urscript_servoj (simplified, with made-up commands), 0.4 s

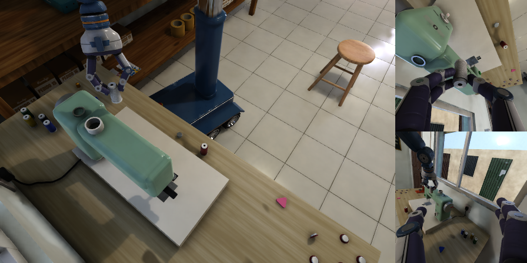R joints 153 15 128 109 -63 -89, 555 -71 462, 56 83 -10, 81 -52 27, 126, tips 0 -75 146, 12 74 147, -12 74 147. L joints 146 15 98 -53 -43 3, 595 397 335, 19 39 -90, -90 43 0, 19, tips 0 18 145, 12 -18 146, -12 -18 146. Torso joints 798. Camera 709 879 813, -36 -41 -84, -78 62 3
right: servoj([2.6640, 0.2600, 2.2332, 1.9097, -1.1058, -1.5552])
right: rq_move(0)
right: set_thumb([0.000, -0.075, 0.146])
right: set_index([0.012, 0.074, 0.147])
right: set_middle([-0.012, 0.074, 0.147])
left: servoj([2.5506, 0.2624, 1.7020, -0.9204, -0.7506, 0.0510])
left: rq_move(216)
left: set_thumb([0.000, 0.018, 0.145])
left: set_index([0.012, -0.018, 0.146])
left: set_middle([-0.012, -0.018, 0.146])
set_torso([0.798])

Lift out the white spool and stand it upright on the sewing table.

right: servoj([2.6645, 0.2597, 2.2342, 1.9107, -1.1056, -1.5559])
left: servoj([2.5258, 0.2885, 2.0108, -1.3576, -0.5675, 0.4543])
left: rq_move(246)
left: set_thumb([0.000, 0.008, 0.141])
left: set_index([0.012, -0.009, 0.143])
left: set_middle([-0.012, -0.010, 0.143])
